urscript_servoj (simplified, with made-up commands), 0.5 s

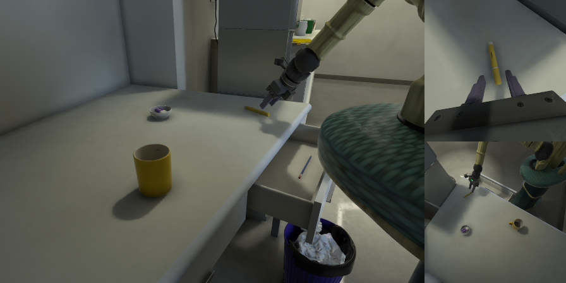R joints 42 64 34 99 31 -8 99, 666 -128 802, 58 16 -80, 27 -96 1, 44. Torso joints 669. Camera -112 472 1124, 81 -38 -45, -43 -91 0
servoj([0.7364, 1.1227, 0.6013, 1.7361, 0.5393, -0.1312, 1.7329])
rq_move(153)
set_torso([0.669])

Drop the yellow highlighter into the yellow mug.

servoj([0.7313, 1.2026, 0.6053, 1.6791, 0.5096, -0.1343, 1.7037])
